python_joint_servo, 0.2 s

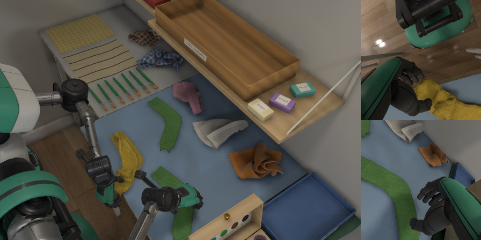R joints 68 96 -61 130 67 -52 37, 463 -326 83, 0 0 -100, 99 11 0, 42, tips 15 18 124, 21 75 125, 4 76 125, -13 76 122, -27 78 109. L joints 87 -1 -93 105 70 -94 -59, 337 -107 8, 65 17 -74, 72 19 67, 45, tips 15 -17 124, 21 -76 126, 4 -77 125, -12 -78 122, -28 -79 109. Torso joints 171. Base. Camera 144 -751 1092, 39 54 -75, 82 -58 1
right.servo_j([1.184, 1.677, -1.065, 2.271, 1.175, -0.909, 0.650])
right.gripper.move(0.042)
right.move_thumb(0.015, 0.018, 0.124)
right.move_index(0.021, 0.075, 0.125)
right.move_middle(0.004, 0.076, 0.125)
right.move_ring(-0.013, 0.076, 0.122)
right.move_little(-0.027, 0.078, 0.109)
left.servo_j([1.527, -0.011, -1.624, 1.839, 1.226, -1.637, -1.033])
left.gripper.move(0.045)
left.move_thumb(0.015, -0.017, 0.124)
left.move_index(0.021, -0.076, 0.126)
left.move_middle(0.004, -0.077, 0.125)
left.move_ring(-0.012, -0.078, 0.122)
left.move_little(-0.028, -0.079, 0.109)
torso.move(0.171)
base.move(0.000, 0.000, 0.000)

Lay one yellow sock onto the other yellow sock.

right.gripper.move(0.043)
right.move_index(0.021, 0.076, 0.125)
right.move_middle(0.004, 0.075, 0.125)
right.move_little(-0.028, 0.078, 0.109)
left.servo_j([1.535, 0.008, -1.626, 1.850, 1.230, -1.626, -1.102])
left.move_index(0.021, -0.077, 0.126)
left.move_middle(0.004, -0.076, 0.125)
left.move_little(-0.027, -0.080, 0.109)
